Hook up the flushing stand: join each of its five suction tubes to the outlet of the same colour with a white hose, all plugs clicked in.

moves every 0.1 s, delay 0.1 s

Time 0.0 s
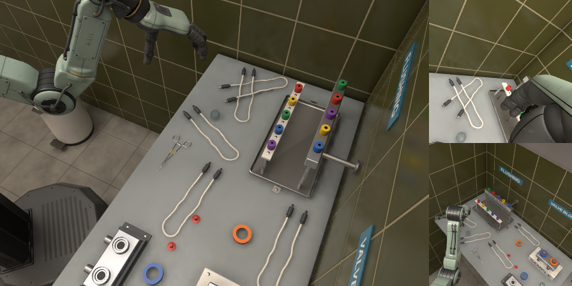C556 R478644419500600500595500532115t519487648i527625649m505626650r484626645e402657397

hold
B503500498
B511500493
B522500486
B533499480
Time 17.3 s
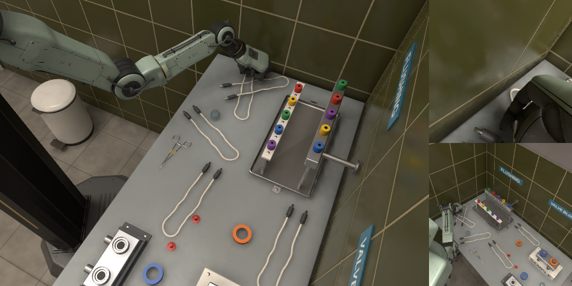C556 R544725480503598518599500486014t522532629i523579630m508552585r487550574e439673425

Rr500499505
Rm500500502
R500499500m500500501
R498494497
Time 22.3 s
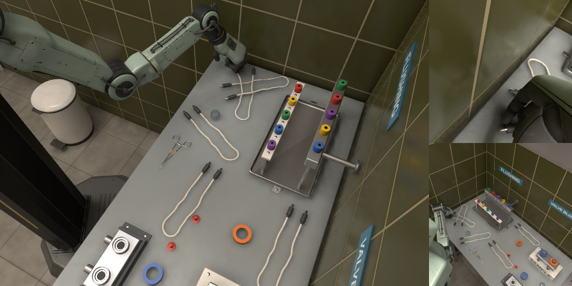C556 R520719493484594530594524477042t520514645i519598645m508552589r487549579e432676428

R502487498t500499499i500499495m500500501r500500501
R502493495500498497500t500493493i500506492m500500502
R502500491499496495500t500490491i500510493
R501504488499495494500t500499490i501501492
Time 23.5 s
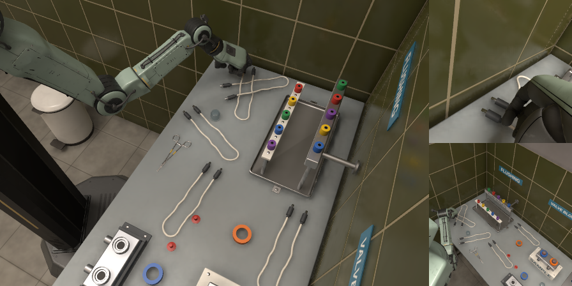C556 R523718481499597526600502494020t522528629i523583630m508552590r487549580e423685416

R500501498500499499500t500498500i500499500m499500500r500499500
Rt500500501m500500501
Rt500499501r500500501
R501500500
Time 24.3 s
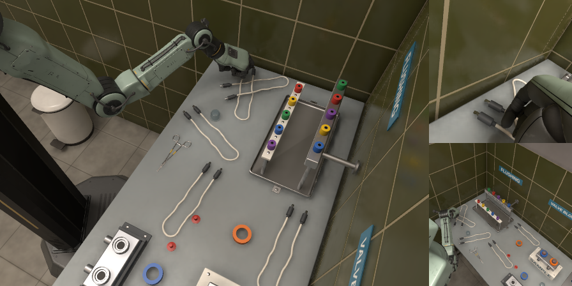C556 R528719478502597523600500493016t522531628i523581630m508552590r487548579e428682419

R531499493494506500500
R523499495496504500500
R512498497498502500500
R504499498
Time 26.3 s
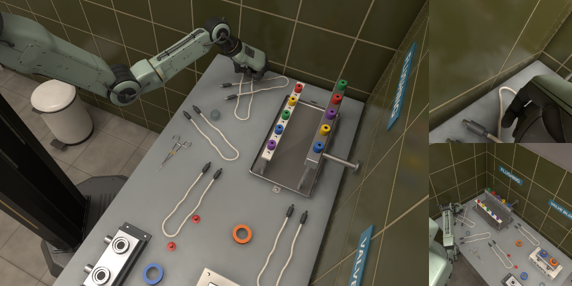C556 R541719475502598517599500487016t522531628i523581630m508552590r487548579e436677422

hold
hold
R503503507
R506506514
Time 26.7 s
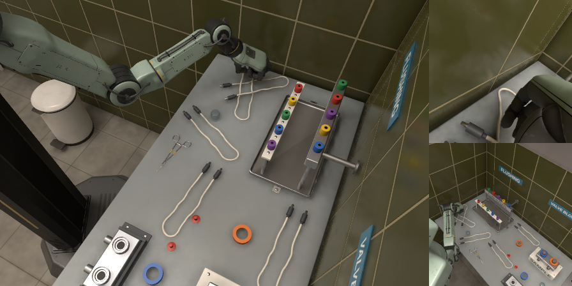C556 R541719476502598518599500487016t522531628i523581630m508552590r487548579e436676422

R506511517
R505516515
R503516510
R501514505
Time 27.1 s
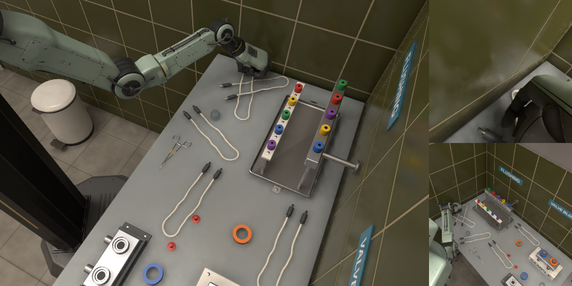C556 R544725483502598517599500487016t522532628i523581630m508552590r487548579e439673426

R499510502
Rt500500501i500499500
Rt500503502i500495501
hold
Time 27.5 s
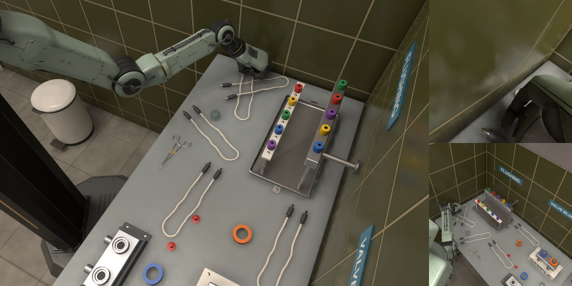C556 R544725483502598518599500487013t521534627i523580631m508552590r487548579e440672426

Rt501503502i501495500
Ri501494499
Rt501501501i501494499
Rt501501501i501495500
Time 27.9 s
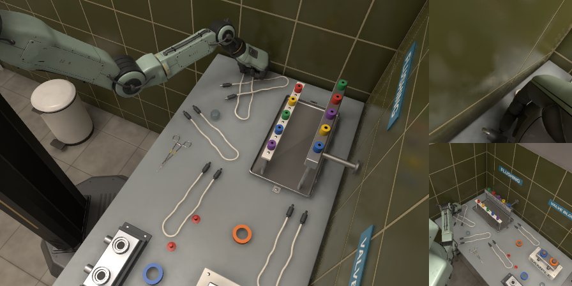C556 R544725483502598518599501487005t521538627i524572630m508552590r487548579e440672426

Rt501502501i501495500
Ri500495500
R499508500t501502502i500495500
Rt501503500i501495497m500500499
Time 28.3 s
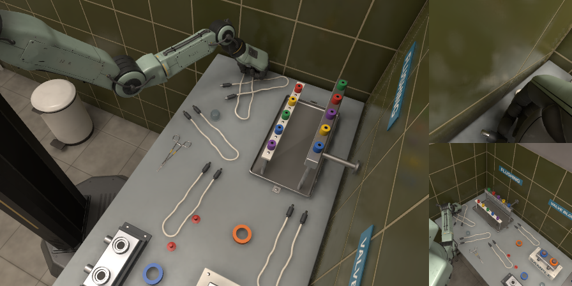C556 R544725483502598518599500487001t521540628i524569632m508552590r487548579e440672426

Rt503515493i504484489m500500496r500500497
Rt504525485i506475481r500500496
Rt505528483i507473479m500500496
Rt505530482i507471478m500500496r500500497
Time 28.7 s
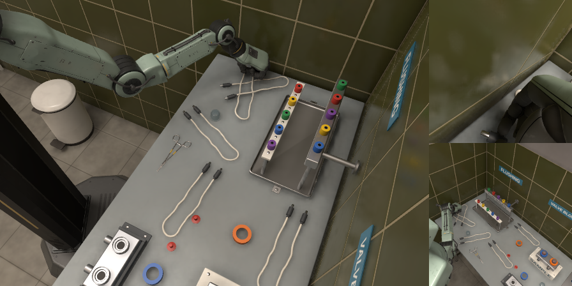C556 R544725483502598518599500487001t521540628i524569631m508553586r487548576e440672426

Rm500500496r500500497
Rm500500496r500500497
Rm500500496r500501497
Rm500500496r500501497
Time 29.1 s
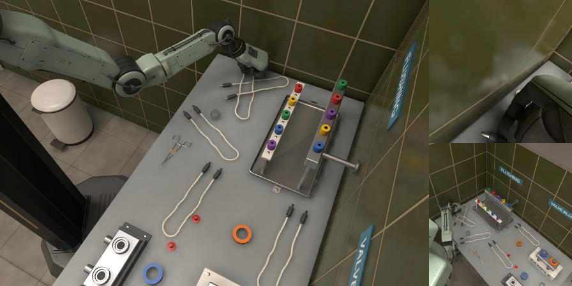C556 R544725483502598518599500487000t520541628i525569632m508553580r487549572e440672426

hold
R498504498m500501497r500501497
R498499496
R499491494
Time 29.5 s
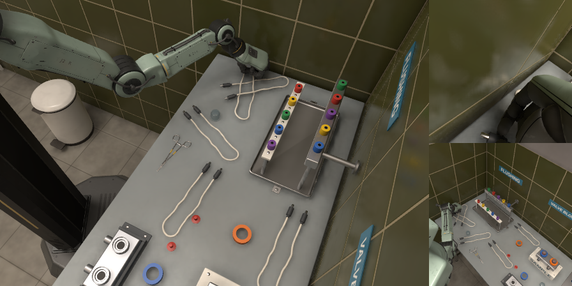C556 R544725483502598518599500487001t520541629i525568631m508553576r487550569e439673426

R500482493t507530480r500502499
R500471491501500499500t507529480i506473480
R499463489t506527482i505477484m500501498r500501498
R500455487500500499500t505524484i504482489m500501497r500501497
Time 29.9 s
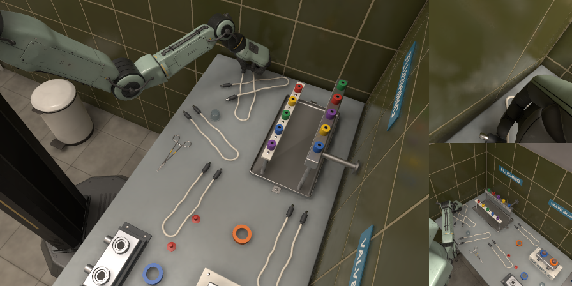C556 R544713479503598519599499487000t522543630i526559626m508554576r487552567e439674424

R501450485500500499500t503520488i502488494m500501498r500501498
R501447483500500499500i503486493m500500501r500500501
R500446483t503517492m500499502
R500445484500500500500t503519490i503485491m500499503r500499503
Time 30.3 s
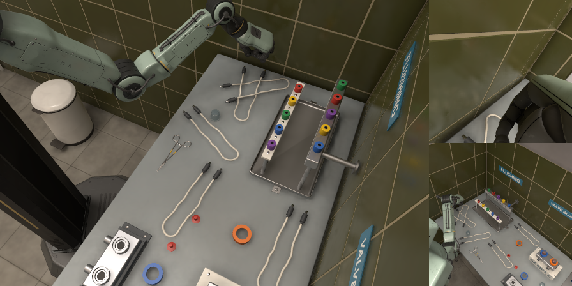C556 R544690472506598519599497487000t522546627i526559628m508554575r487552567e442672423

R501445484500500499500t503521489m500499503
R501460488t503521488i503485490r500499502
R500483495t503517490i503487492m500501500r499500500
R500497499t502511493i502493495m500501497r500501497
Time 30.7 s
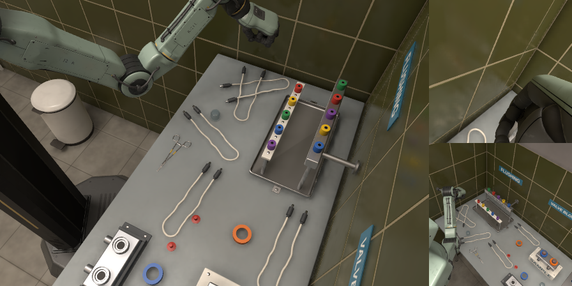C556 R544674467507598519599496487000t522547628i526559629m508554577r486551569e446669423

Rt502507495i502496497r500501497
R500500500t501504497i501499499m500501497r500501497
R499502500t501502498i501501500m500501497r500501498
R500510500501501500500t501498499i499505501m500499501r500499501
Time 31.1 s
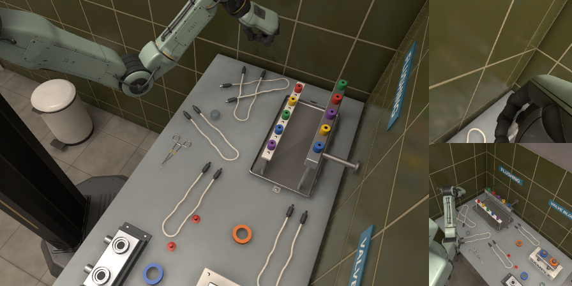C556 R544674467506598519599496487000t522546628i527561628m508555573r486552565e446669423

R501520500501503500500t500489501i498514503m500497508r500498506
R502535502502506500500t500483502i498521503m500498514r500498510
R503547505504508500500t500485502i497518501m500499509r500498507
R504554506505509500500t500492500i498509500m500501508r500499507
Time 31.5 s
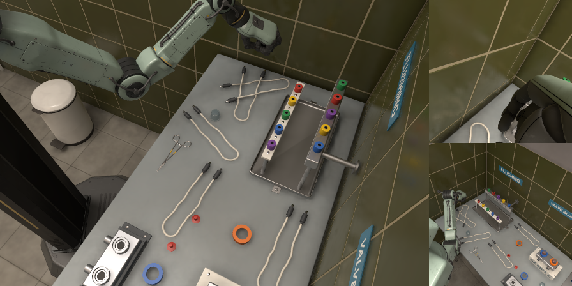C556 R545688468508597522598497479016t522531629i525581631m508552585r486550574e442673422

R503557505505510500500t500498499r500499506
R502556504505510500500t500501499i499499500
R502552503505509500500
R502539504504506500500
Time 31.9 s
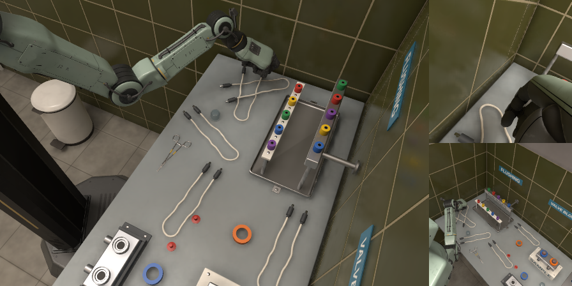C556 R546712471510596528594500465019t522530628i523582631m508553589r486549580e437676420

R503527506502504499500t500501500m500499500
R503513505
R501504502t500501500i500499499
Ri500499500
